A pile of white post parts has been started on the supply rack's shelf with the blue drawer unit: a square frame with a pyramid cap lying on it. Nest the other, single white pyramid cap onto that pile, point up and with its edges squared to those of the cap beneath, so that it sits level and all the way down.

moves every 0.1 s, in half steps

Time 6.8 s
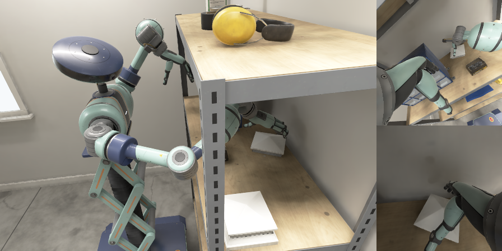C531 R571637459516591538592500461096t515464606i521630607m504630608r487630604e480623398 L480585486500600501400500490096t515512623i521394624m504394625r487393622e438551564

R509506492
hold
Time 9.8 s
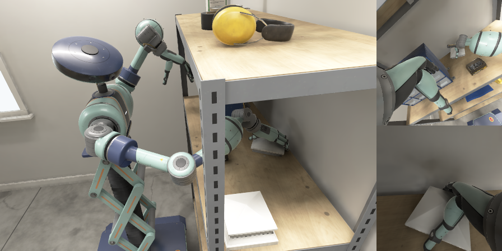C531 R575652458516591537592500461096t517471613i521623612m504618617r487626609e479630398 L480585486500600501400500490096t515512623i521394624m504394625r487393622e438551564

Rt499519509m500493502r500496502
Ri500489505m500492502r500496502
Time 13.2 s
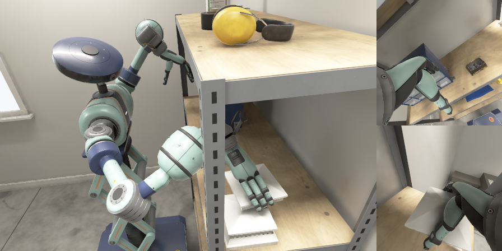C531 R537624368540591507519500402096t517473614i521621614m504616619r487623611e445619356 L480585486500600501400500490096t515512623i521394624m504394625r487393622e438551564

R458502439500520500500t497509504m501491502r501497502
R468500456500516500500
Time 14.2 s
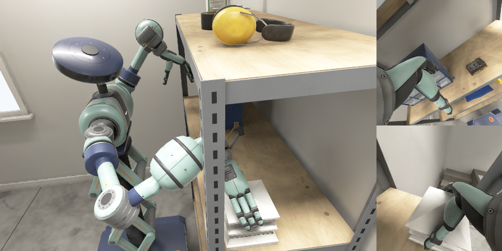C531 R532631360540592503508499400096t516473614i521620614m504616619r488623611e439620352 L480585486500600501400500490096t515512623i521394624m504394625r487393622e438551564

R496524500
R496516500500500500500
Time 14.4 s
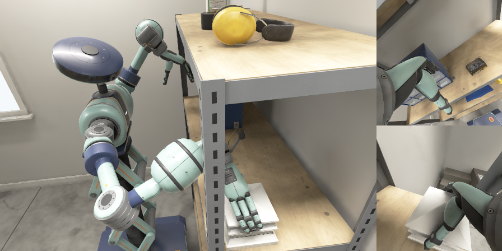C531 R532634360540592503508500400096t516473614i521620614m504616619r487623611e438621351 L480585486500600501400500490096t515512623i521394624m504394625r487393622e438551564

hold
hold
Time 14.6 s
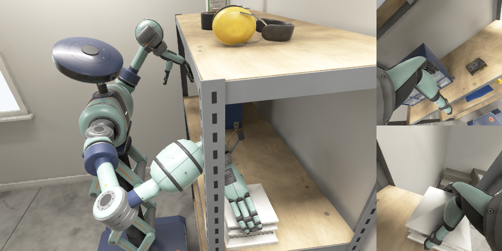C531 R532634360540592503508499400096t516473614i521620614m504616619r488623611e438621351 L480585486500600501400500490096t515512623i521394624m504394625r487393622e438551564

hold
hold
Rt499507503i500492503m501492502r500497502
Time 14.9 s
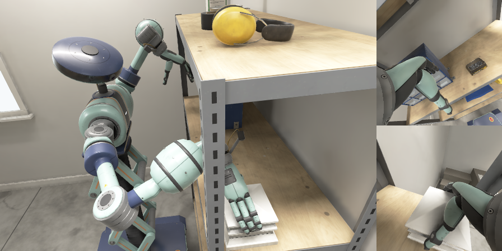C531 R532634360540592503508499400096t516473614i521620614m504616619r488623611e438621351 L480585486500600501400500490096t515512623i521394624m504394625r487393622e438551564

Rt500502501i500497501m500497501r500499501
Rt500499500i500501500m500501500r500501500
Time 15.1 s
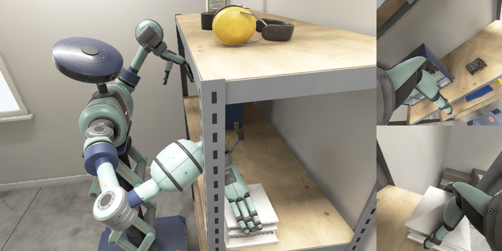C531 R532634360540592503508499400096t518473614i521621613m504617619r487624611e438621351 L480585486500600501400500490096t515512623i521394624m504394625r487393622e438551564

Rt499499499r500500499
R497500499t498498499i500500499m500500499r500500499
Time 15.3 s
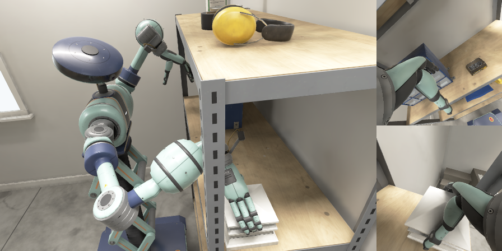C531 R532634360540592503508499400096t518473614i521623613m504619618r487625610e438621351 L480585486500600501400500490096t515512623i521394624m504394625r487393622e438551564

Rt498498498i500500499m500500499r500501499
Rt498495497i500502498m500501498r500503498
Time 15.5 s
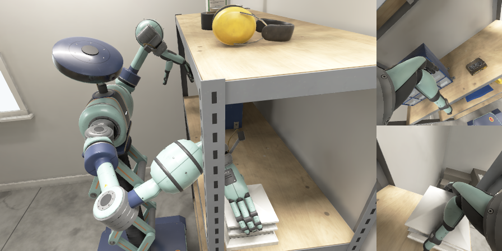C531 R532634360540592503508499400096t517469612i521623611m504619617r487625609e438621351 L480585486500600501400500490096t515512623i521394624m504394625r487393622e438551564

Rt498495494i500505495m500507493r500505495
Rt498494492i500506495m500510491r500506495
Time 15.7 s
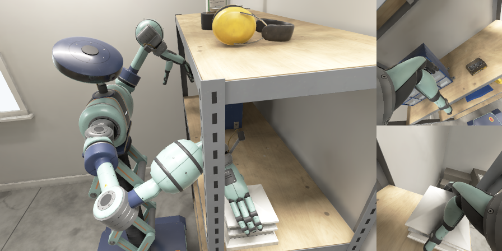C531 R532635360540592503508499400096t516466609i521626609m504623613r487628606e438621351 L480585486500600501400500490096t515512623i521394624m504394625r487393622e438551564

Rt498495493i500504497m500510492r500503497
Rt499497495m500505496
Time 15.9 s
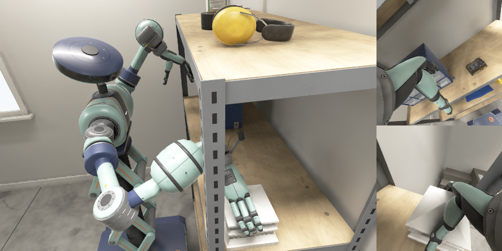C531 R532635360540592503508500400096t514464605i521629607m504630608r487631604e438621351 L480585486500600501400500490096t515512623i521394624m504394625r487393622e438551564

Rt500497497m500502499
R496496500
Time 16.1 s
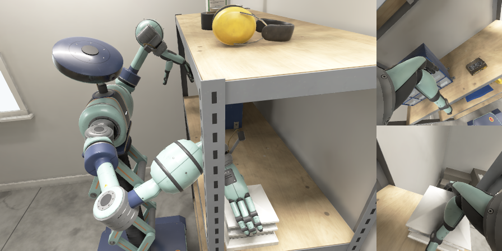C531 R532635360540592503508500400096t513464605i521629607m504630608r487630604e438621351 L480585486500600501400500490096t515512623i521394624m504394625r487393622e438551564

R497480499t501497497
R500458500t502500500
